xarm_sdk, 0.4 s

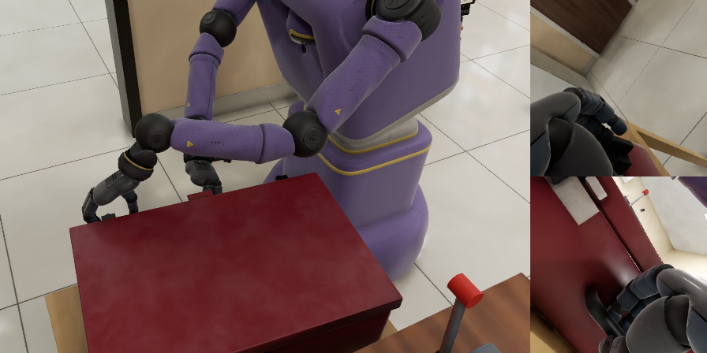R 588 253 62, 32 56 -77, 8 79 61, 11, tips 17 27 106, 26 54 107, 7 54 107. L 777 244 118, 1 17 -99, -99 11 1, 50, tips 16 -8 106, 26 -73 107, 7 -73 107. Camera 879 999 875, -37 -65 -66, -89 46 5
right.set_servo_cartesian([588.1, 252.5, 61.9, 141.6, 12.1, 165.1])
right.set_gripper_position(116)
right.move_thumb(16.6, 27.3, 106.0)
right.move_index(26.3, 54.2, 107.4)
right.move_middle(7.2, 54.2, 107.4)
left.set_servo_cartesian([777.2, 244.4, 117.9, 179.5, 9.9, -96.2])
left.set_gripper_position(510)
left.move_thumb(16.2, -7.7, 105.8)
left.move_index(26.3, -72.9, 106.5)
left.move_middle(7.2, -72.9, 106.5)

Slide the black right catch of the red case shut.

right.set_servo_cartesian([592.5, 251.7, 60.7, 141.6, 12.1, 165.0])
right.set_gripper_position(0)
right.move_thumb(19.7, 53.3, 94.5)
right.move_index(26.3, 35.1, 98.3)
right.move_middle(7.2, 43.1, 102.3)
left.set_servo_cartesian([751.7, 248.0, 117.4, 179.4, 9.8, -96.0])
left.set_gripper_position(424)
left.move_thumb(16.4, -7.4, 105.8)
left.move_index(26.3, -72.6, 106.6)
left.move_middle(7.2, -72.7, 106.6)
